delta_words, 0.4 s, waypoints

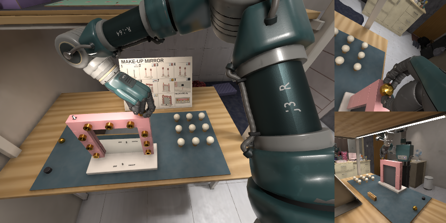R -84 306 308, 1 100 0, 98 -1 -19, 18, tips 14 30 124, 24 65 126, 6 62 125, -10 43 56, -22 42 51. Base. Head -17 45. Camera 593, 0 71 71, 100 0 0

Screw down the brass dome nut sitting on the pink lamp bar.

R right 1 up 14 away 1 ccw 32 open 7t500496500i500505500m500506500r500500501l501499500 B500500500
